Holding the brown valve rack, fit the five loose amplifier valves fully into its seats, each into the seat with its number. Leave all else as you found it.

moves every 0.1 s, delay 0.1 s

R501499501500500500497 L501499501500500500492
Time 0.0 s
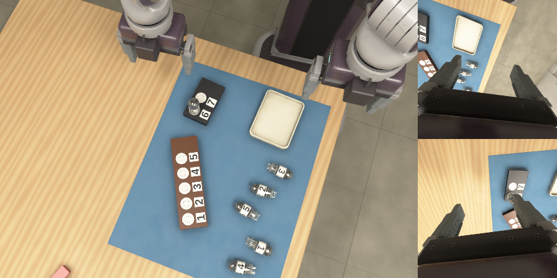C574 R478660333501600501597500475094e500542359 L551645308500600500597500475094e586538340

R504500496499503500500 L502500498500500503500
R508501487498507500490 L504501493500500506478
R515503473497513501500 L508502485500500512500
R521505459495520501493 L512503477500500519479
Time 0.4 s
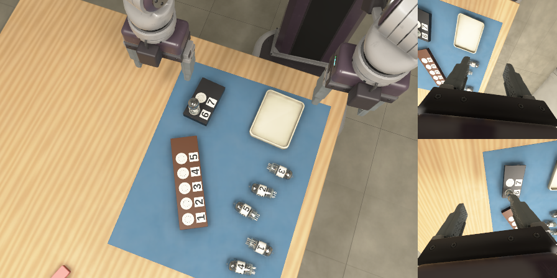C574 R480662327500600498593499464083e502543356 L552646304490600500596509475065e590537338

R525507451493525500500 L515505473500500523500
R527507448492526499492 L515504471499500524492
R527507448492527499500 L512502475499499520500
R526507448492527498492 L508500483499499514500
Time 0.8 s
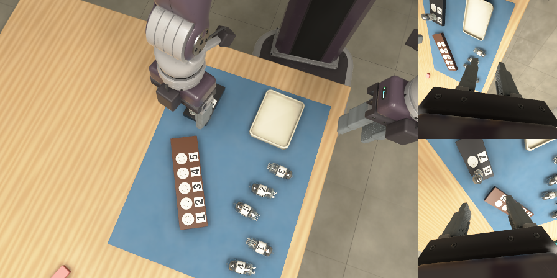C574 R491665305497599490573495432068e509549346 L558648292459591500588540475036e601541330

R526507448491526497500 L504500491499500508500
R526506448491526497493
R526507449491526496500
R526507447491526495492 L501499501
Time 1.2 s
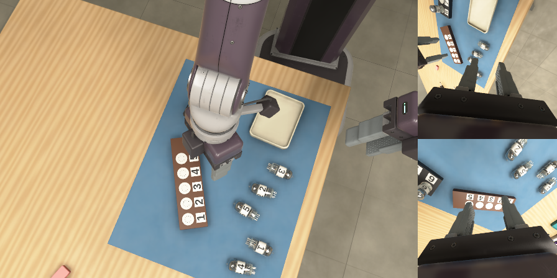C574 R501669283495598480541484410053e517558336 L558648290453588500585545475036e604542328

R526507447490526495500
R527506448490526495492
R526506449490525494500
R526506449490524493497
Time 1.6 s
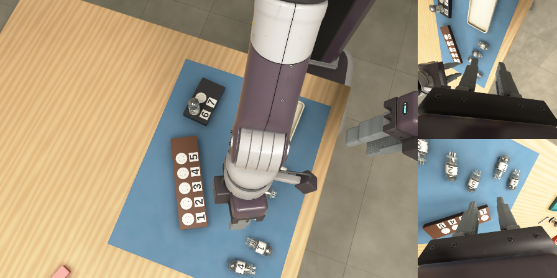C574 R512673260492595471502471404037e525571328 L559648290453588499586545475036e604542328

R521505458492520494500
R515503470493514496500
R508501484495508497500
R503499494
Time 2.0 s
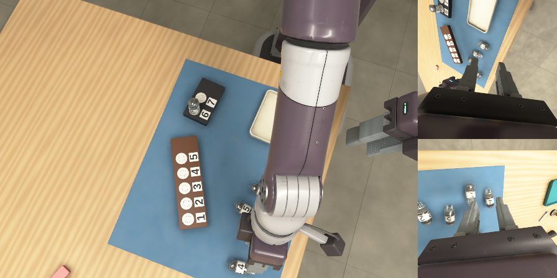C574 R519675246491593465479464409034e530583324 L559648290453588499585545475036e604542328

hold
R500499501
hold
hold
hold
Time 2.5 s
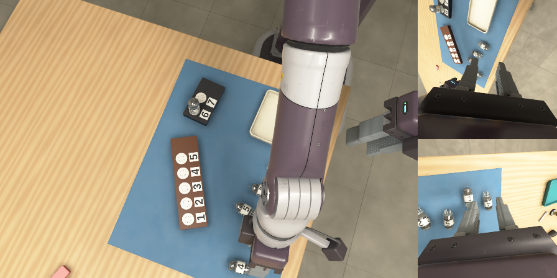C574 R519675245492593464478463410034e530583324 L559648290453588500585545475036e604542328

R500498502 L501499502
hold
hold
L500499502
R497503501499499497500
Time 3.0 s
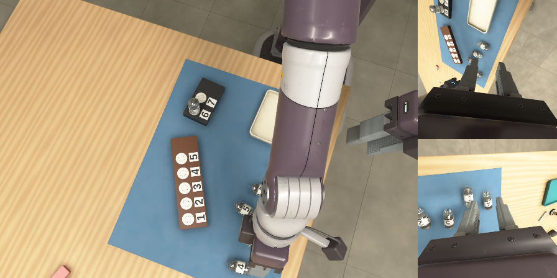C574 R519675245492593464478463410034e530582324 L559648290453588500585545475036e604542328

R494508501498498493497 L500499501
R493516498498497492500
R493522494498497492500
R497525493
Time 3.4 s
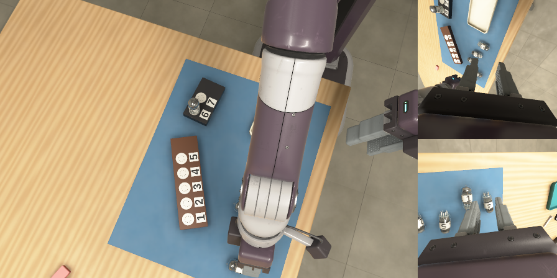C574 R516682244503592462478463410031e524591324 L559648290453588499585545475036e604542328

R500522492
R502514495
R501506498499500500497
hold
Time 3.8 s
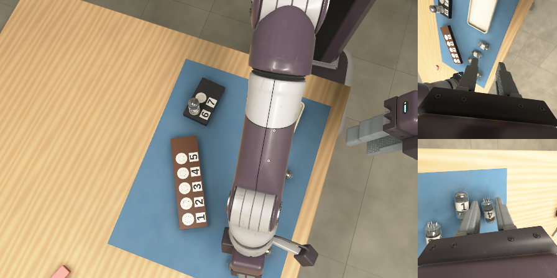C574 R516689241504592462477463410028e524603325 L559648290453588499585545475036e604542328

hold
R501500502499500500487
hold
hold
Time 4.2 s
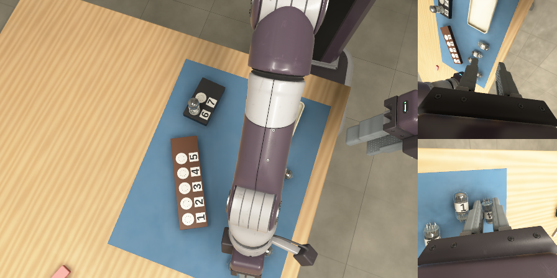C574 R516689241504592461477462410021e524603325 L559648290453588500585545475036e604542328

hold
R501499501500500500493
R501499501500500500504
hold
hold
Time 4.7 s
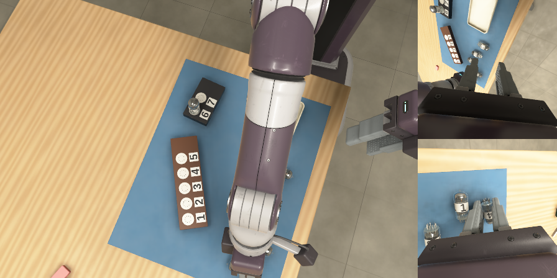C574 R516689241504592461477463410021e524603325 L559648290453588500585545475036e604542328

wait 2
R501491502
R502483504501500499500
R510479512505500499500
R519479523509500498500
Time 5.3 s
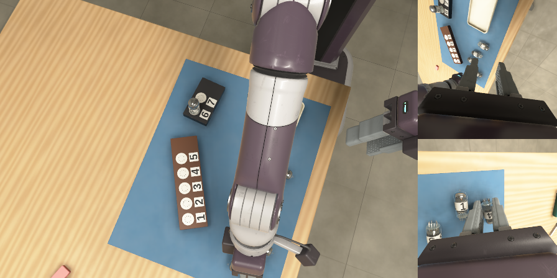C574 R517684242505592462477464410021e525595324 L559648290453588500585545475036e604542328

R530485536515500496500
R538494545519500495500
R537502542519500495500
R529509534515500496500
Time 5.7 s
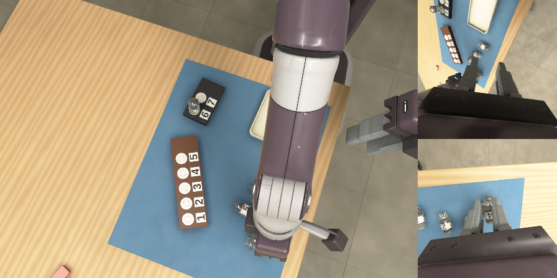C574 R530680257510598482475485404021e531583324 L559648290453588500585545475036e604542328

R516516520509500497500
R506520509
R501515503
R500507502500500500510
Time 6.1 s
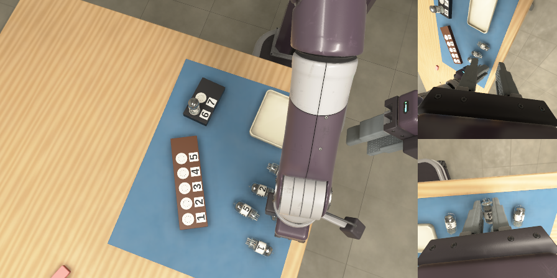C574 R536687264513599493475497403021e532589324 L559648290453588500585545475036e604542328

hold
hold
hold
hold
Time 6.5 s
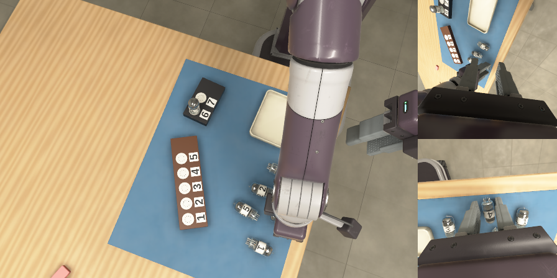C574 R536688264513599493475497403031e532589324 L559648290453588500585545475036e604542328

hold
R499492501
R498483502500499500500
R494473504499496501500
R488470507499490501508
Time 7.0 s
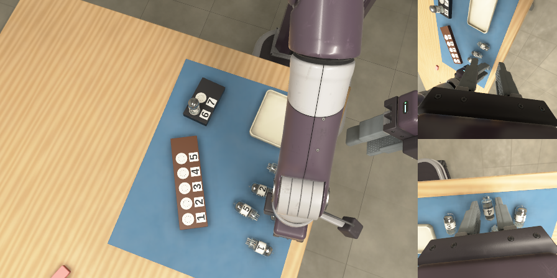C574 R535683264513599493476497403031e532582324 L559648290453588500585545475036e604542328

R478478510498477503500
R469489513498465505511
R464496515498458506500
R462498516497455506507
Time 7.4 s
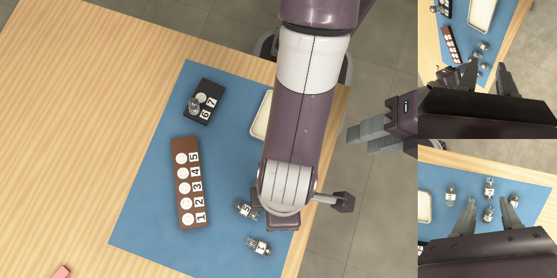C574 R525676268511599494516493402046e525575326 L559648290453588500585545475036e604542328

R462499516498453506500
R462498516499453506507
R462499516499453506500
R462499516499454506507
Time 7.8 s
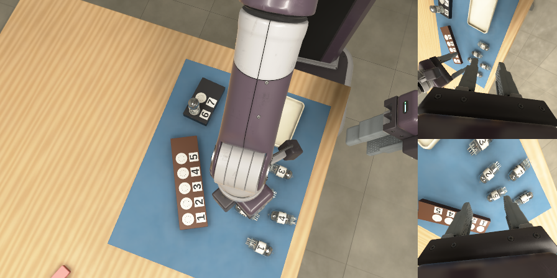C574 R508675275506600497577493436060e517573329 L559648290453588500585545475036e604542328

R463499516500454505500
R465499515501456505503
R472499512501466504500
R482499508501478503500 L501499501
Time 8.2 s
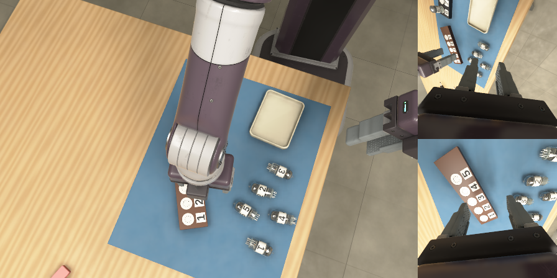C574 R493675281501600499600499497070e510572332 L559648290453588500585545475036e604542328

R492499504501489501500
hold
hold
R501499501500500501500
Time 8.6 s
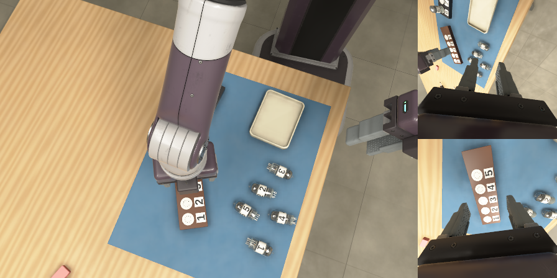C574 R489675283501600500599499512070e509572332 L559648290453588500586545475036e604542328

hold
hold
hold
hold
R500505501
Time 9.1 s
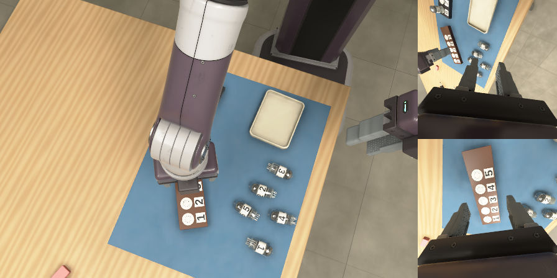C574 R489675283500600500599500512070e509572332 L559648290453588500586545475036e604542328

R500511501500500500497
R499520502
R498526501
R499526501500501500497
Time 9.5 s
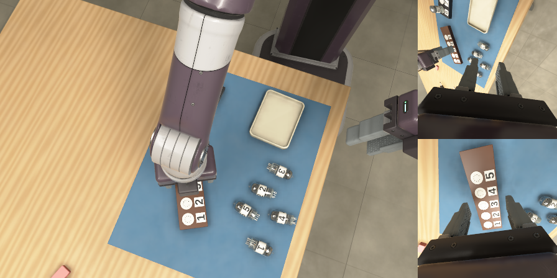C574 R489684283500600500599500512067e508580331 L559648290453588499586545475036e604542328

R500521500
R500512500
R501505501
R501501501
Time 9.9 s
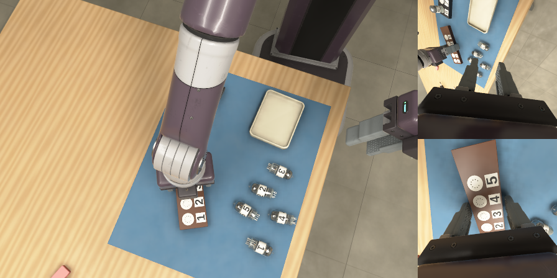C574 R488690283500600500599500511064e508585330 L559648290453588500586545475036e604542328

hold
hold
R501499501499500500460
R501499501500500500460
R500498501500500500460
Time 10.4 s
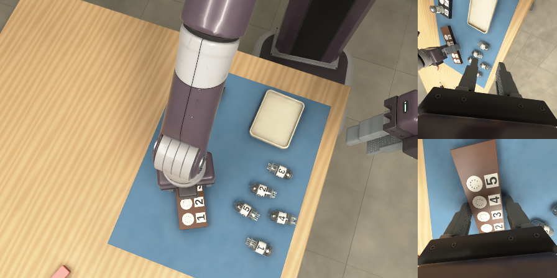C574 R489691283500600500599500511053e508586330 L559648290453588500586545475036e604542328

R500499501500500500490
R501499501500500500490
R501499501500500501490
hold
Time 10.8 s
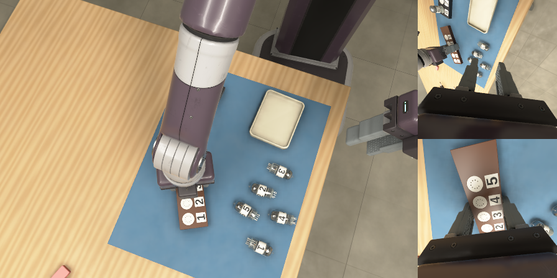C574 R488691283500600500599500511054e508585330 L559648290453588500586545475036e604542328

R501499501500500500500
hold
hold
hold
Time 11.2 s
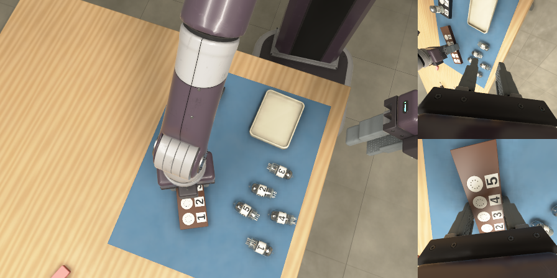C574 R489691283500600500599500511054e508585330 L559648290453588500586545475036e604542328

R500496501500502500500
R500493502500505500500
R500492503500514500500
R501493505500525500500
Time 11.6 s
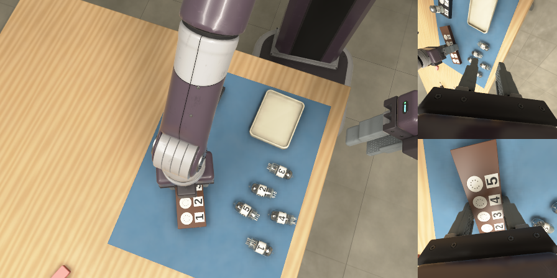C574 R488689283500600500600500501054e508584331 L559648290453588500586545475036e604542328

R501495507500532500500
R500497508500534500500
R500498508500536500500
R500498507499536500500
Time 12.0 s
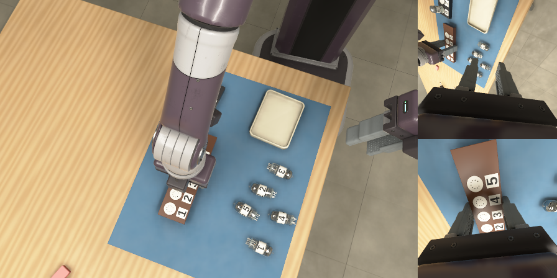C574 R488688286500600500587500451054e507581331 L559648290453588500586545475036e604542328

R500498509499536500500
R499498510500536500500
R499498512500536499500
R500499514500534499500
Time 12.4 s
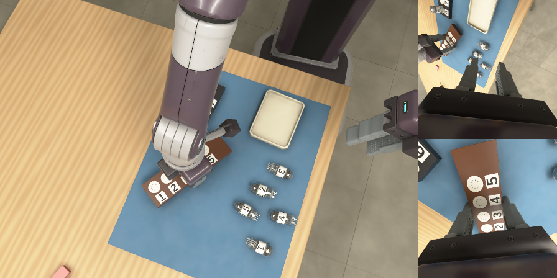C574 R488688290500600500549500413054e507578333 L559648290453588500586545475036e604542328

R500499517500529500500
R499499518500523500500
R500500514500514500500
R500501508500506500500
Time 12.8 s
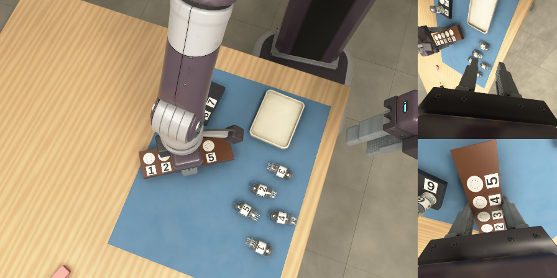C574 R487689297500600500516500401054e506575335 L559648290453588500586545475036e604542328

hold
R501499501
R501498501
hold
R501498501500501500500
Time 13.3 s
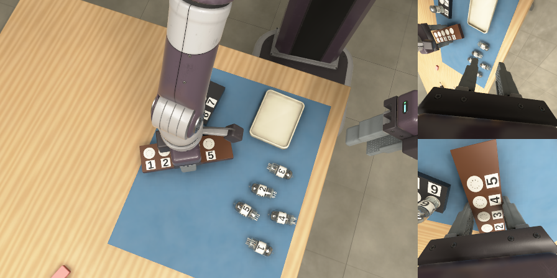C574 R487689297499600500515500401054e505575335 L559648290453588500586545475036e604542328

hold
R501499501
R500501501
R500503501
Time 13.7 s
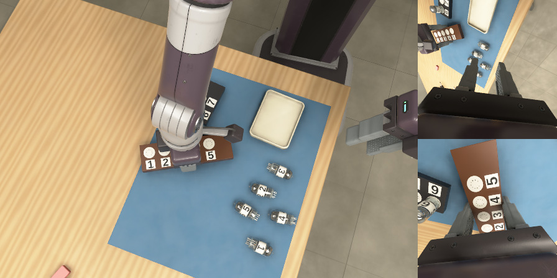C574 R487689297500600500514500401054e505575335 L559648290453588500586545475036e604542328

R500503501
R500502502500500501516
R501501502
hold
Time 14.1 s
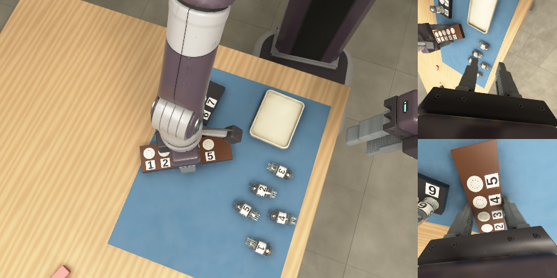C574 R487691297499600500514500401070e505576335 L559648290453588499586545475036e604542328

hold
hold
hold
R501493501 L496504501503494498500
R501484501 L491509500506487496500
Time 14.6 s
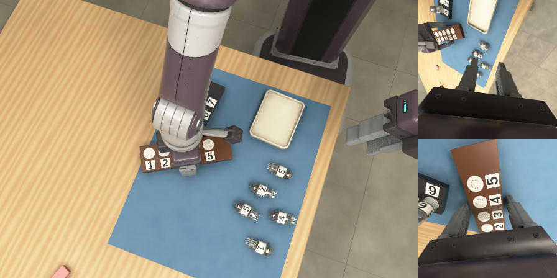C574 R487691298499600500514501401070e505576335 L558648290453588499586545476036e603543328

R501471501 L484517499510478492500
R501462502499500499497 L478523499513470488503
R501458502499500498500 L474525500513465487500
R503457504499500495489 L473526499511463487500
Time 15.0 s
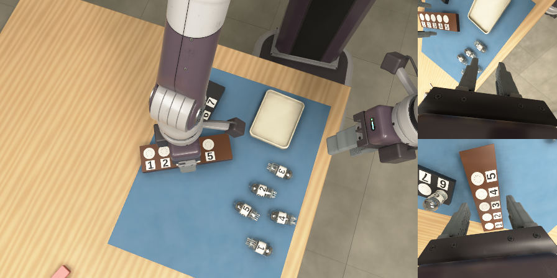C574 R487677298499600498514499401067e507563338 L550657289467594500593533516039e591549325

R508458509495500488500 L473527499509462487500
R512460514491500482486 L474526499507462487500
R514462517489500478500 L474525499505462487500
R514463516488499477494 L476524499503464487500
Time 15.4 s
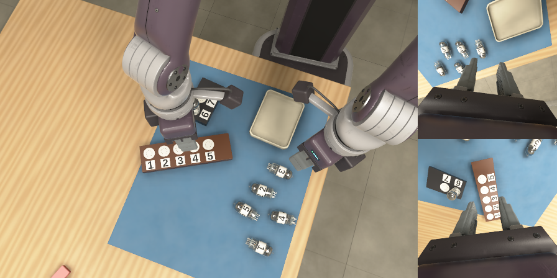C574 R491660301518598489512486402041e503549349 L538669288487599500573510568039e577564324

R512469512490499481500 L482519500501472490500
R509478508493500486500 L489512500500481494500
R506489504497500492500 L495506499500490497500
R503496502
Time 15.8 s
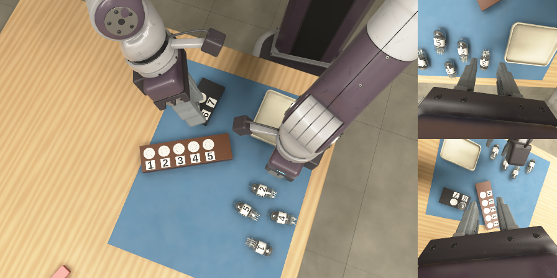C574 R494649306540588476507471405035e500545356 L531676288500600500543500590039e571576325

L501499501499500501500
hold
hold
hold
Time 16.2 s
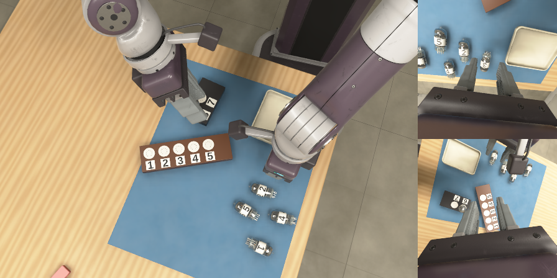C574 R495649306542588476507471405035e499545356 L531676288500600499542500591039e571576326

hold
R502499500 L502499500
R503499501
hold
hold
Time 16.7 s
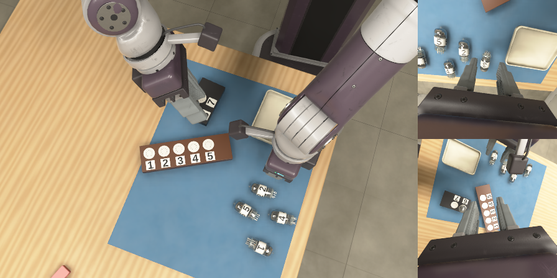C574 R495649306542588476507471405035e500545356 L531676288500600500542500591039e571576326

hold
L501504500
L501509500
L500517500500501500500
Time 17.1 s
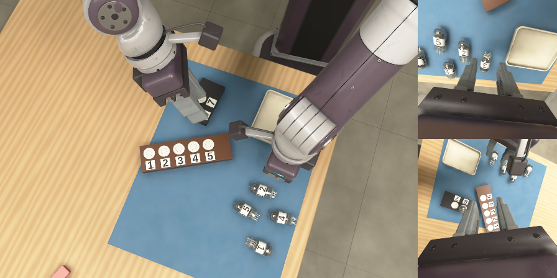C574 R495649306542588476507471405035e500545356 L531678288500600500543500591039e571578325

L500522500
L501522500
L501517500
L501510501
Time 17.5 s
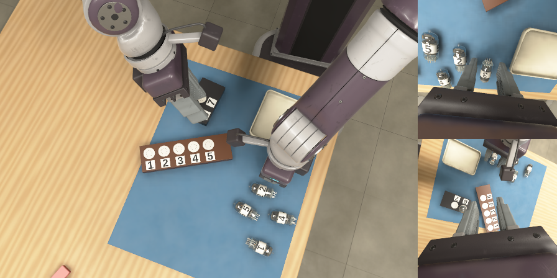C574 R495649306542588476507471405035e500545356 L530687287501600500543500590039e570587325

L501504501
hold
hold
L501499501500500500477
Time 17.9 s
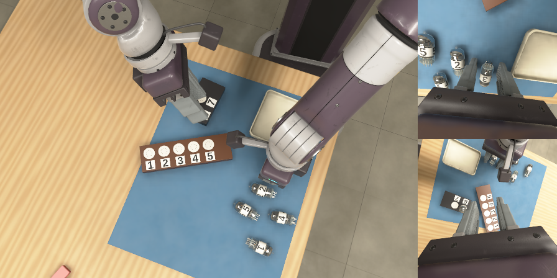C574 R495649306542588476507471405035e500545356 L530689287500600500543500590039e570588325

hold
hold
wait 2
L501498501500500500493
L501498501500500500504
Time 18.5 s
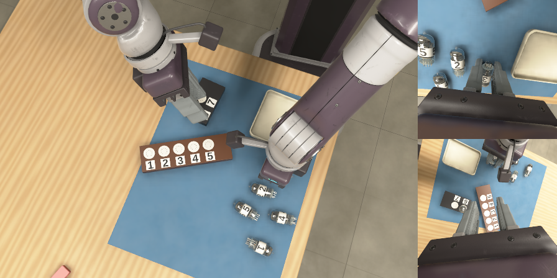C574 R495649306542588476507471405035e500545356 L530689287501600500543500590021e570588325

hold
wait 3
R503499500 L502492501
R505499499499500499500 L502484501500501501500
R509498499498499498500 L501477501500508503500
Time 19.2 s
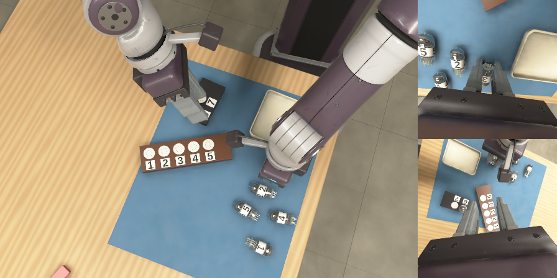C574 R495649306542588476507471405035e500545356 L530687287500600500544500590021e570584325

R511497498497499498500 L500475501500516505500
R512497497497500498500 L500480502499527507500
R512497497498500497500 L500487502497536510500
R512497498498500497500 L500491502495539512500
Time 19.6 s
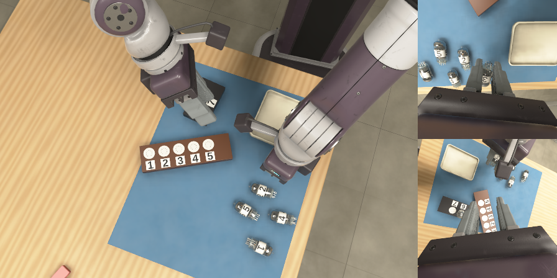C574 R500648304545585473506467406035e501545355 L530678288491600499569507572021e573574324

R512497497497500498500 L499491502493540512500
R512497497497499498500 L499491503491541512500
R512497498497499497500 L500491503490541512500
R512497498497500497500 L500490502488540512500
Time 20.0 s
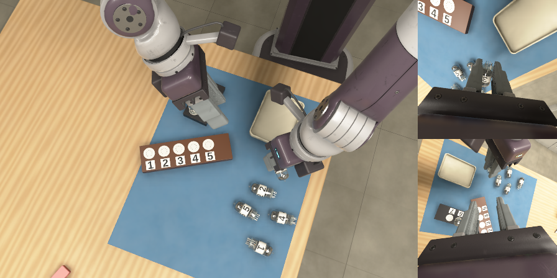C574 R504647303548583471506463407035e502545355 L529675289473596499594527519021e578567324

R512497497498500497500 L500490502486539512500
R512496497498499497500 L500491502484539512500
R512497497497499497500 L499491502482538512500
R512497498497500498500 L500490502480537512500
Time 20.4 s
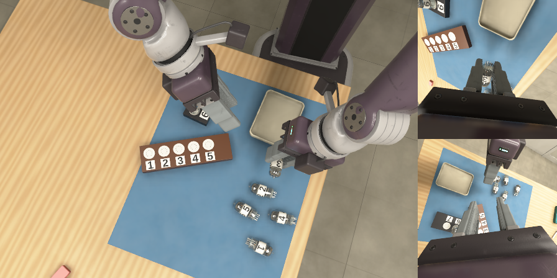C574 R509646301552579468505460408035e503546355 L529671289456590500581540457021e583566324

R512497498497500498500 L500490503478536512500
R512497498497500497500 L500490503477535512500
R512497497497500497500e500502498 L500490503476534512500e514507504
R512498497498500498500e502499495 L500490502474533512500
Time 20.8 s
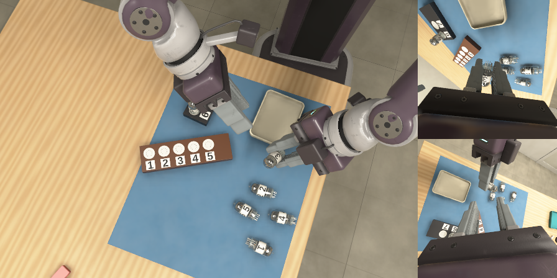C574 R514646300555576465503456410035e505546354 L528667290440580499539529412021e590568326

R512499497498499498500e502501495 L500490502472532512500e508506501
R513504496498499498500 L500490503471530512500
R513508494 L500491503471527511500
R511508495e502505494 L500492502477520509500e513515510
